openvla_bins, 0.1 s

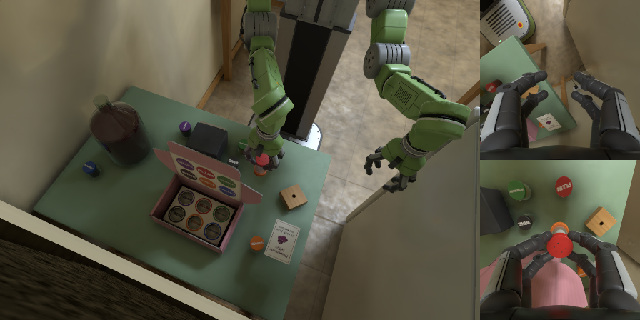R 68 -1 855, -2 47 88, 89 41 -20, 22, tips 19 -19 146, 18 20 146, -18 18 146, -18 -18 146. L 393 42 777, -1 48 88, 61 70 -37, 40, tips 18 28 146, 18 -28 146, -18 -28 147, -18 28 147. Base. Camera 924, 2 -47 -88

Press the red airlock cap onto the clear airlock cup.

128 127 127 128 128 128 16 128 127 128 128 129 128 128 130 129 128 126 128 128 127 127 128 128 128 81 128 128 128 128 128 128 128 128 128 128 128 128 128 128 128
